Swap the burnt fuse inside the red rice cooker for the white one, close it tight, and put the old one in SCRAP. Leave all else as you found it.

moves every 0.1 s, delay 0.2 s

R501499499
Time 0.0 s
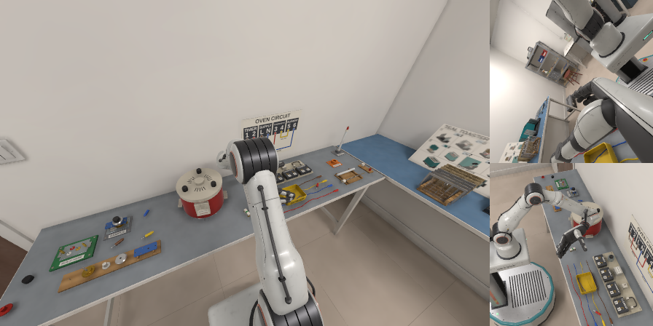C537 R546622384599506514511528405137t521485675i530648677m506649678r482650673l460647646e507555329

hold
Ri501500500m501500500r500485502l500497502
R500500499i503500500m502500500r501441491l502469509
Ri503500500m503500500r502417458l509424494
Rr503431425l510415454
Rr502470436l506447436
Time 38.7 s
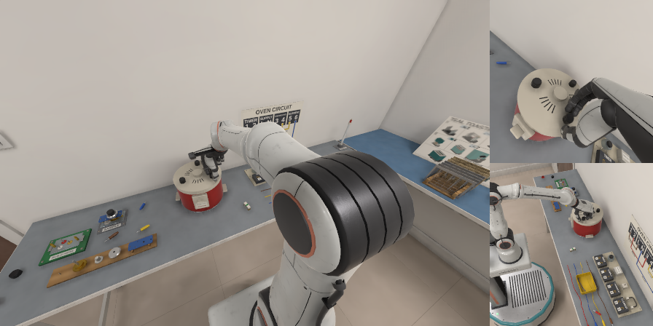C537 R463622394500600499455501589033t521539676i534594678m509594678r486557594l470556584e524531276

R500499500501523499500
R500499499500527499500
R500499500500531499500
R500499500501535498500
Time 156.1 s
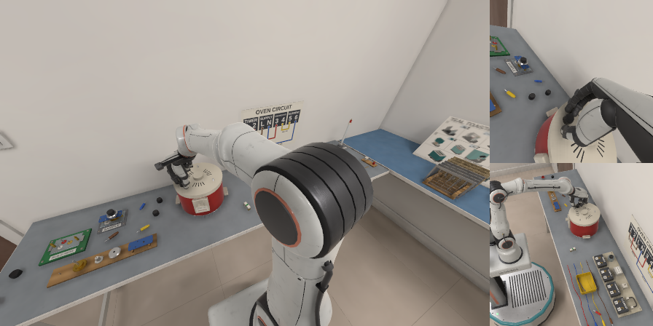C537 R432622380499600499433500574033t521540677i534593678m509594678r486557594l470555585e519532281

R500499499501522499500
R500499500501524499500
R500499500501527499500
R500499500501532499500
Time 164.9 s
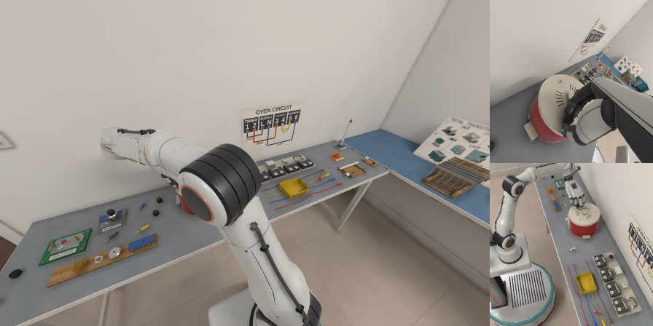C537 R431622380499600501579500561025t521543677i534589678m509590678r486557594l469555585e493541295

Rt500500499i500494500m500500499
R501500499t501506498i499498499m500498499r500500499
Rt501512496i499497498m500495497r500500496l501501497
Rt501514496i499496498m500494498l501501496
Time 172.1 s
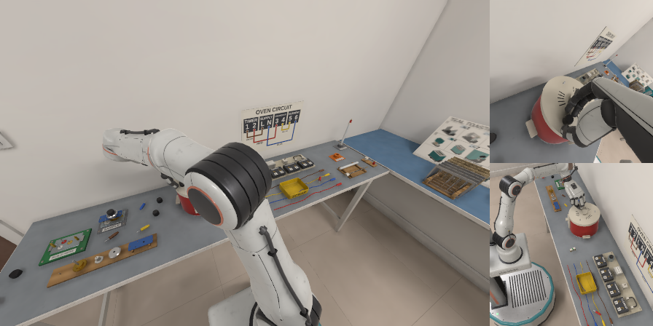C537 R431622380499600501576500565029t522541677i534592678m509591677r486557594l470555585e493541295

R502499500499505499500t500504500i500497500m500496500
Rt500504500i500497500m500496500
R501500499500501500500t500499500i500497500m500501500
Ri500496501m500501500
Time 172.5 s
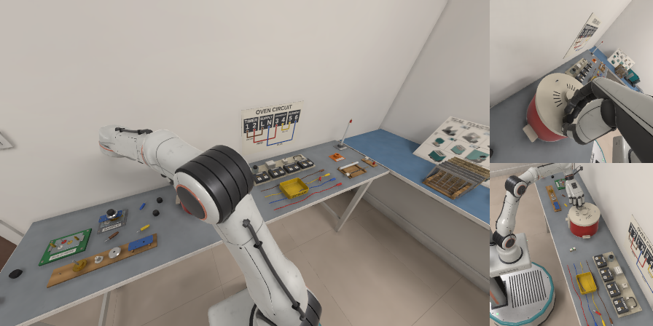C537 R431622380500600500583500556021t522546677i534588678m509587678r486557594l470555585e490543298

Rt500501500i500501501m500499500
Rt500507498i499499499m500496499r500501499l501500499
Rt501512497i499497498m500494498r500500496l501501496
R501499499500499500500i499496498r500500496
R502498500500493500500i499496499r500500496l501501496
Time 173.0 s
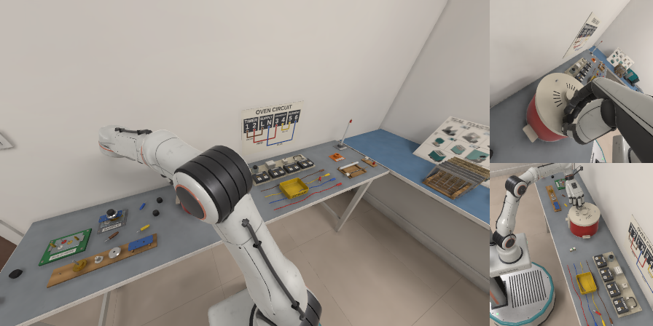C537 R431622380500600500583500555020t522546677i534588678m509587678r486557593l470555585e489544298

R502498500500486500500r500500496l501501496
R502498499500476501500t500510497m500495498r500501496
R502498499500467501500t500512497i499495499m500494498r500501496l500501497
R503498499500463501500t500513496i499495498r500501496l500501497
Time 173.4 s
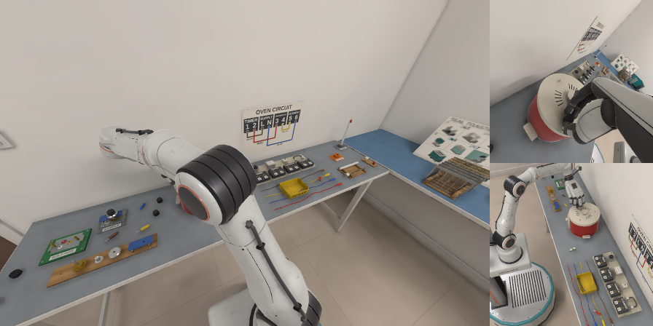C537 R431622380500600500575500567018t522547676i533587678m509587678r486557587l470557578e494540294

R503498500500463501500t500515496i499494498m500493497r500501496l500501497
R503499500500462501500r500501496l500501497
R502499499501463501500l500501497
R503499499501463501500r499502498
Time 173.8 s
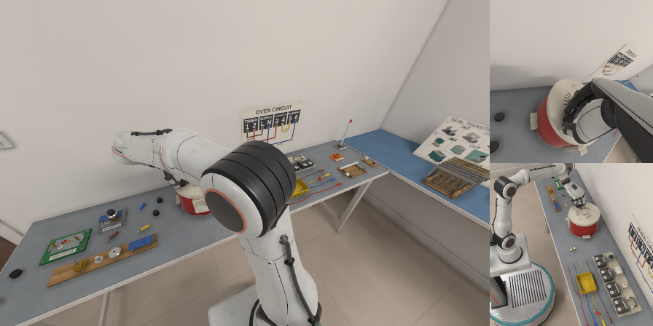C537 R431622380501600499529501596018t522547676i533587677m509586677r486558582l470558575e508534286

R503499499500463502500
R502499500499467502500
R502499500500471502500
R502499500500474502500
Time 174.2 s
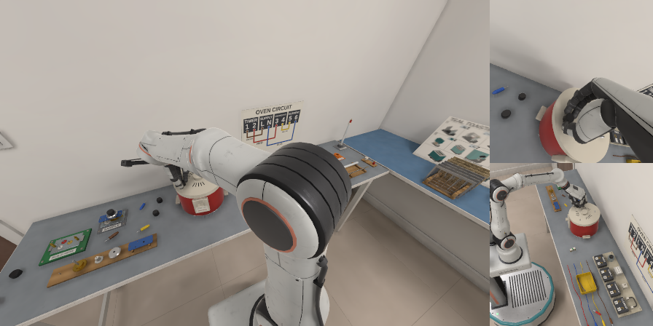C537 R431622379501600499474501597018t523548676i534587678m509587677r486560580l469559572e517532280

R502499500500476501500
R502500500500479501500
R501500500499479501500
R501500500499479501500
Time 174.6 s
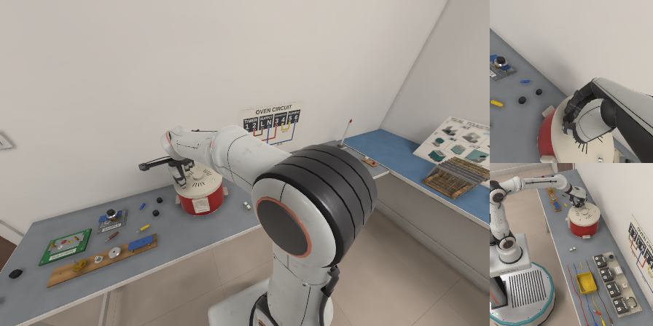C537 R432622380501600500440501580018t522548676i534587678m509587677r485560580l469559572e519532280

R501500500499478501500
R501499500499476502500
R501499500499474501500
R501499500499472501500
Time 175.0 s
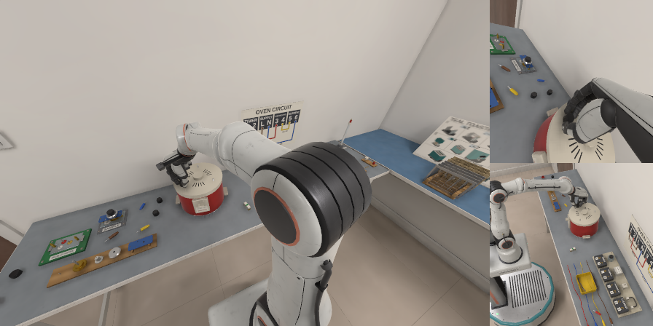C537 R432622380501600500418501557018t522548676i534587678m509587677r485560580l469559572e518532284

R500499500499470501500t499514495m499492497r500501499
R501499500499467501500
R501499501499464501500
R501500501499463501500
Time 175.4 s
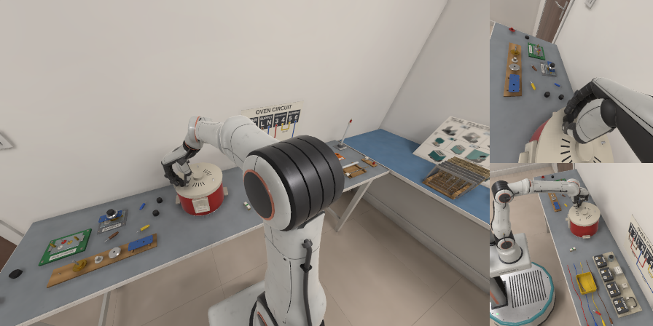C537 R432622380500600500403500523018t521548676i534587678m509587677r486560580l469559572e515534290

R500500501499463500500
R500500500499463499500
R500500500499463499500
R500499501498467499500
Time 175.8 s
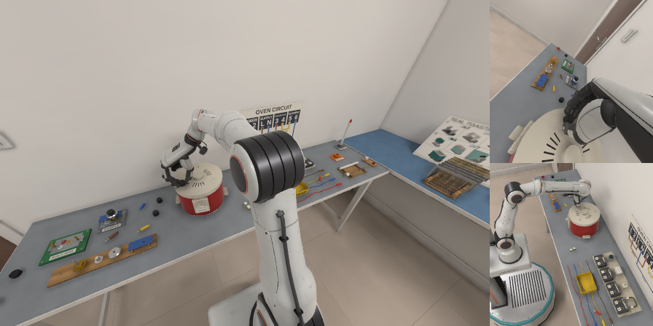C537 R432622380499600501407500463018t521548676i533586677m508586677r486561579l469559572e507542309

R500499500498475499500
R500497500499485499500
R500496499
R501496499500499499500
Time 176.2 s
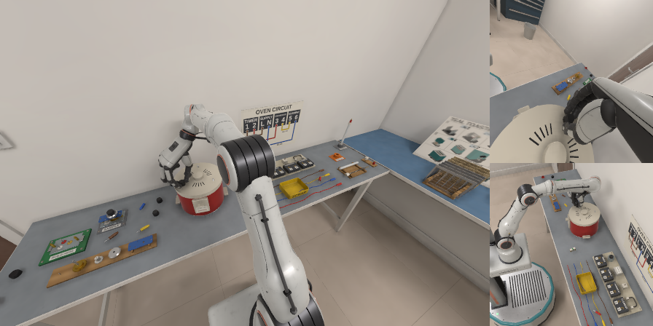C537 R432622380499600500432500427018t521548676i533586677m508586677r486561579l469559572e500549318

hold
hold
Rt501512497i500497499m500493497
Rt501510498i500498500m500495498
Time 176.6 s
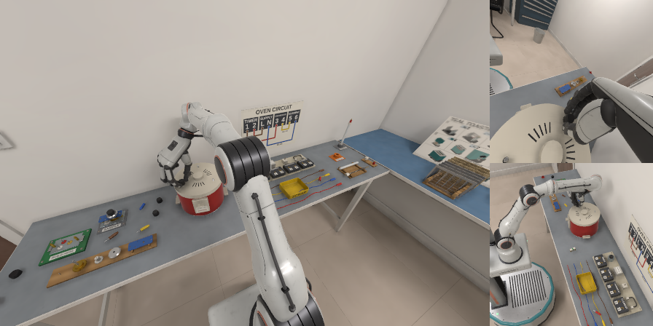C537 R432621380500600500434500425017t521548676i533586677m508586677r486561579l469559572e500550319

R501496500
R500491500
R497486499i499497499m500494498
R493482498502500501500
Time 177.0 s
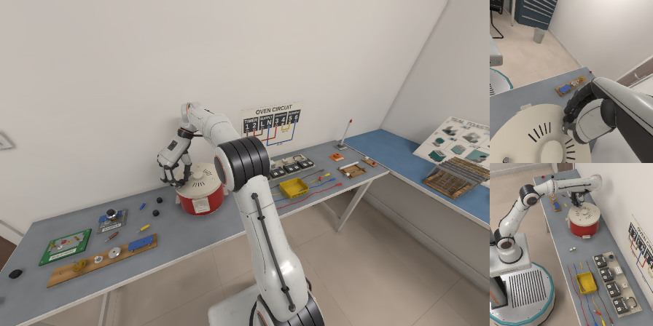C537 R432620380500600500434500425018t521548676i534587678m508587678r486561579l469559572e500550319

R485483498504500502500
R475486497506501503500
R464494496507503503500
R457500496507505504500t501511497i499496499m500493497
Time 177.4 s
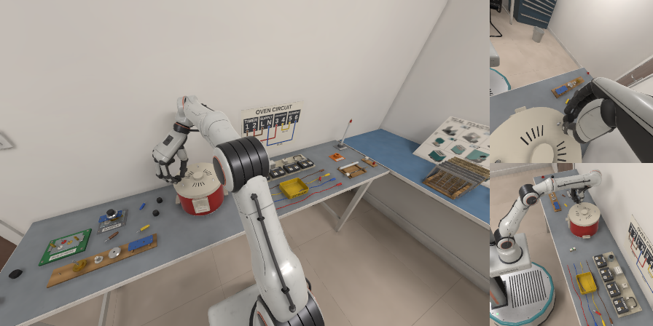C537 R428614380498600503434501425018t521548676i534587678m509587678r486561579l469559572e499549318

R455512496505509504500t501513496i499495498m500492496
R455525497503513504500t501514495m500491496
R460538498500517504500
R469546499498520503500
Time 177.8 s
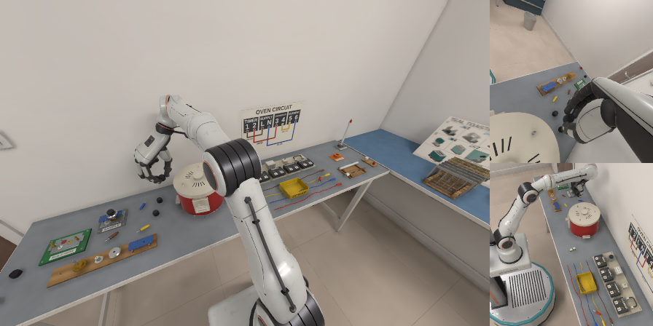C537 R410614379496599511428505431018t521548676i534587678m509587678r486561579l469559572e494550316

R479550499496522502500
R486550499496521502500
R492546500496519501500
R496542500496516501500
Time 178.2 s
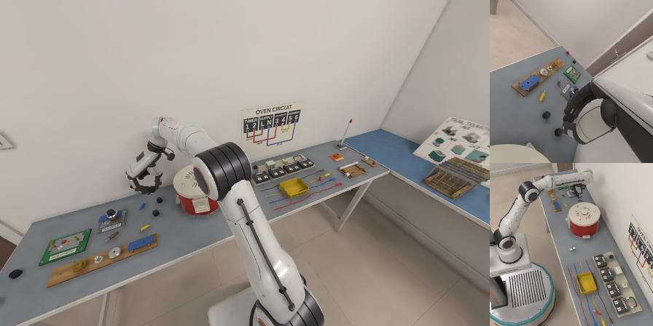C537 R396633379497600508411502454017t521548676i534587677m509587677r486561579l469559572e490552315

R498535500497512500500
R500530500498509500500
R500524500498506500500
R502519500499503500500
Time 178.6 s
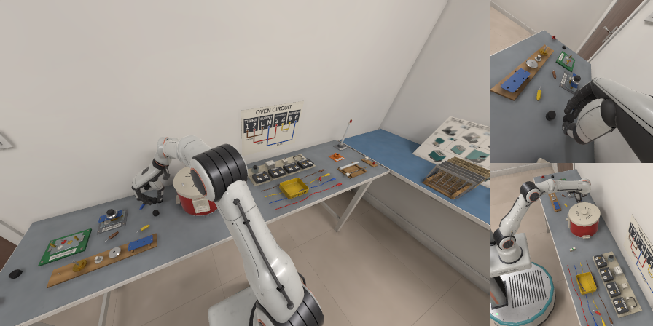C537 R392653379500600501403500477017t521548676i534587677m509587677r486561579l469559572e487555317

R502512500
R502506499
R501501499
hold
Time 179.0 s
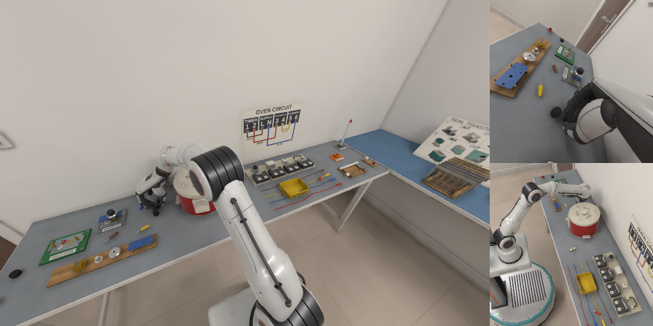C537 R392661379500600499402500481017t521548676i534587677m509587677r486561579l469559572e486556318

hold
hold
R501500500
R501501500
R501502500
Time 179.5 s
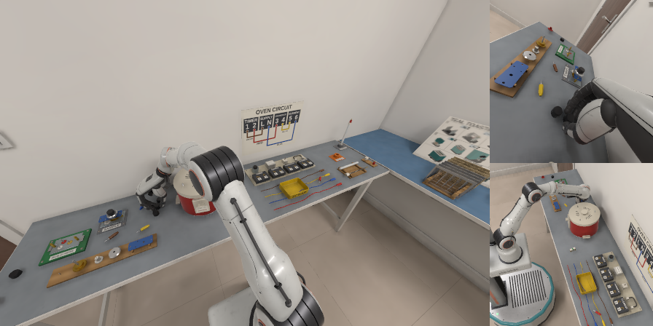C537 R392661379500600500402500481017t521548676i534587677m509587677r486561579l469559572e486556319

R501499499
hold
hold
hold
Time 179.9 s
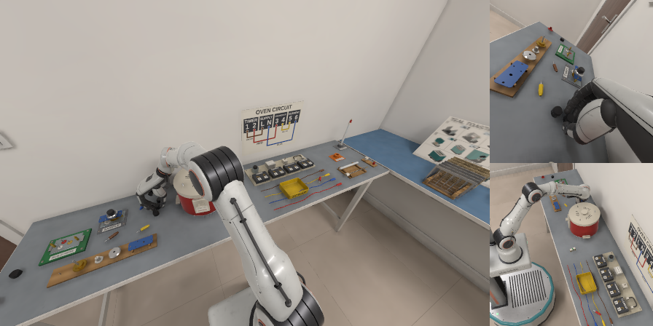C537 R392661379500600500402500481017t522548676i534587677m509587677r486561579l469559572e486556319

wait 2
Rt500507498i500498499m500496498
Rt500499500i500499500m500499500
Ri500501500m500501500
Rt500499500i500502500m500502500
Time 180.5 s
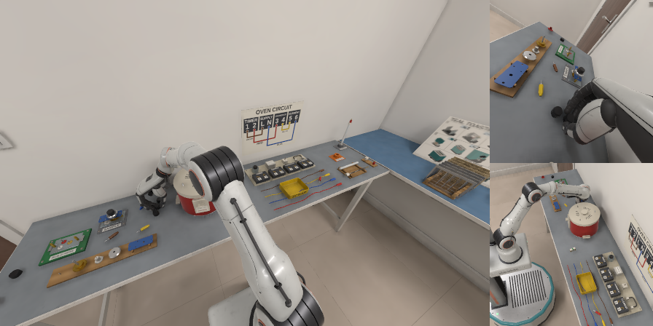C537 R392661379500600500402500481018t522548676i534587677m509587677r486561579l469559572e486556318

Rt500499500i500503500m500502500
Rt500497500i500503500m500503500
Rt500493500i500505500m500506500r500500504l501498505
Rt500492500i500503500m500505500r500498505l500498505
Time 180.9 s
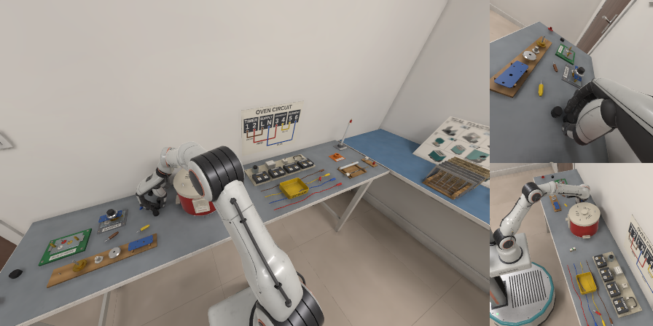C537 R392661379500600500402500481022t522546676i534589677m509589677r486561579l469559572e486556318

Rt500492501i500502501r500497510l501498508
Rt500494501l501499506
Rt500497501i500501501r500500505l500500504
R501498500i500502500r500500503l500500502
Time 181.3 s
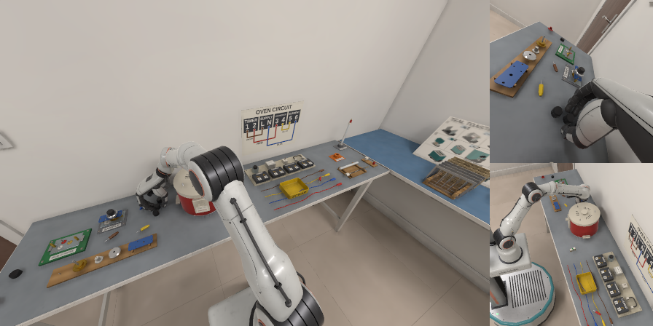C537 R392661379500600500402500481035t521538676i534593678m509594677r486558588l469557579e486556318

Rr500500503l500500502
R501498500t500502500
Rt500503500r500500502l501500502
Rl501499501
Rl501499501
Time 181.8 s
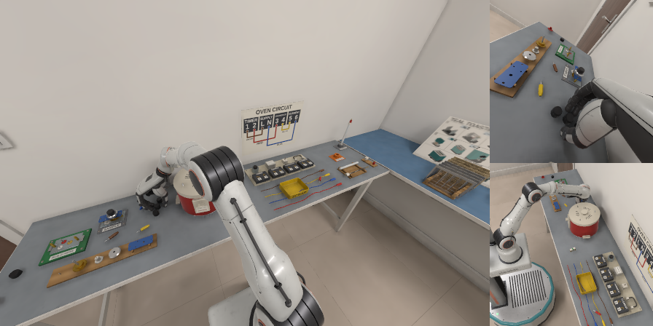C537 R392661379500600500402500481036t521537677i534595678m509594677r486558593l469556584e486556318

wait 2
R501493499
R501487499t500497500i500502500m500503501
R501480500501501500500t500492500i500508500m500508501
R502475500t500487500i500513500m500513500
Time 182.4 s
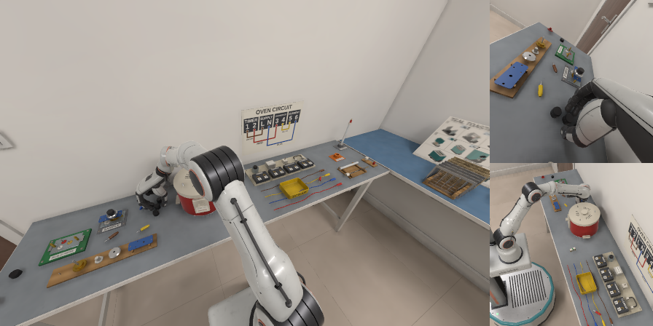C537 R392658379500600500402500481036t521538677i534595678m509595678r486557594l470555585e487555318

R502469499501502501500t500489500m500511500
R503463500503503502500
R507457500503505503500
R511451501503506503500
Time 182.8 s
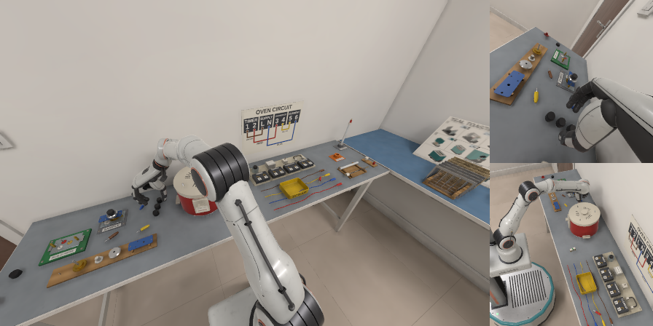C537 R393646379498600502401499485062t521525677i534608678m509608678r486557594l470555585e491551313

R518447504503509502500
R524447506503512502500
R533452509502514502500
R542460511501516501500
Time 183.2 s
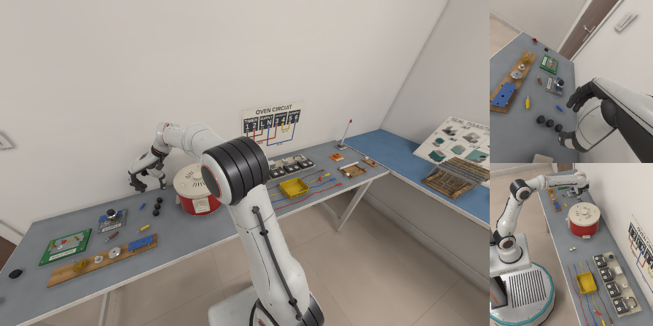C537 R399624381495600508400495498063t521524677i534608678m509609678r486557594l470555585e500541304

R549470514499518500500
R553480515498518499500
R556491517497518498500
R557499517496519498500
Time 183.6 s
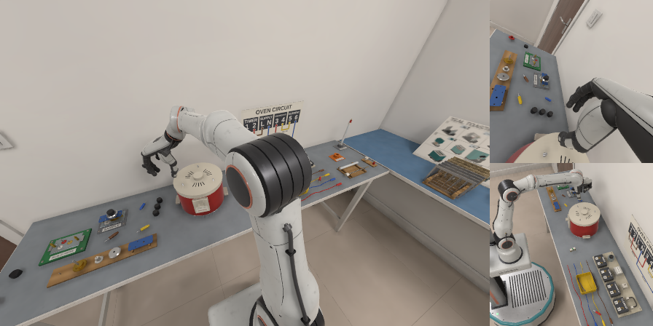C537 R416611386495599508402493520063t521524677i534608678m509609678r486557594l470555585e509536296

R549506515496516498500
R541509512496513497500
R532511509497509497500
R525512507497507498500
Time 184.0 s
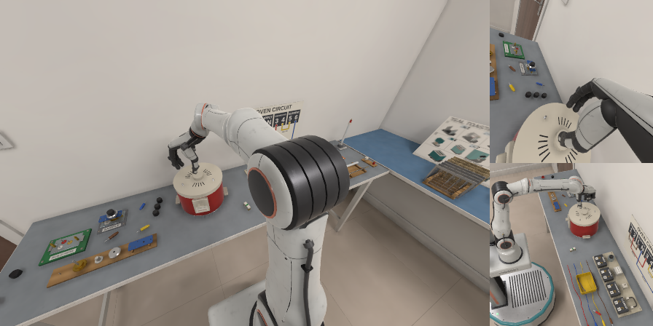C537 R440612393498600503412496547063t521524677i534608678m509609678r486557594l470555585e518533289

R515510505498504498500
R507507502
R502504500500500499500
hold
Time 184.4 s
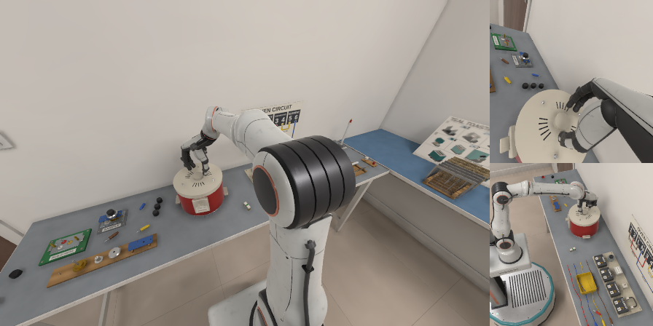C537 R447616395499600500415499553063t521524677i534608678m509609678r486557594l470555585e519533289

hold
hold
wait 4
R499502499
R497505497
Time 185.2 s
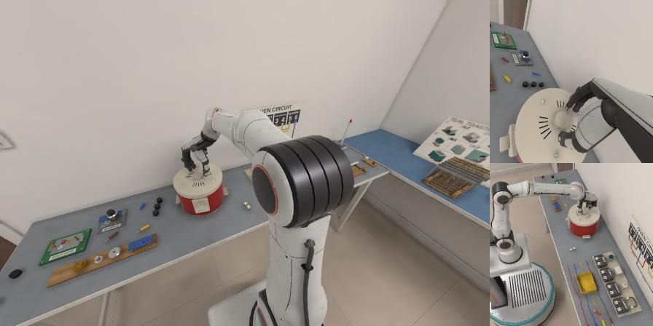C537 R447617395500600500415500552063t521524677i534608678m509609678r486557594l470555585e519533289

R497509496
R497510497
R498510498
R500508499
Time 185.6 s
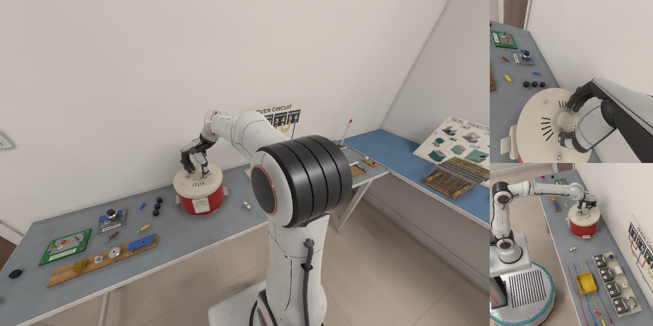C537 R446620394500600500415500553063t521524677i534608678m509609678r486557594l470555585e518533290

R501505499
R501503499
hold
hold
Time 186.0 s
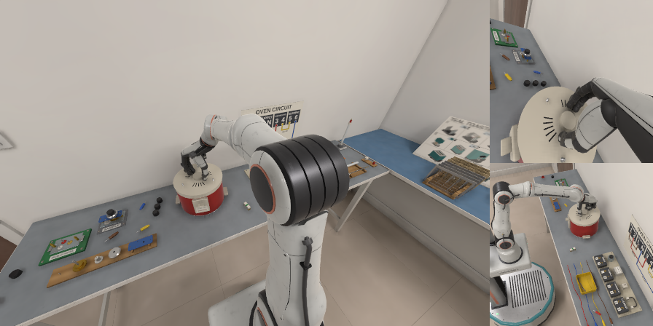C537 R445623394500600500415499553063t521524677i534608678m509608678r486557594l470555585e518534290

Rt500505500i500497500m500497500
Rt500508500i500495500m500495500
Ri500495500
Rt500506500i500495500m500495500
Rt500506499i500495500m500495500
Ri500495500m500495500
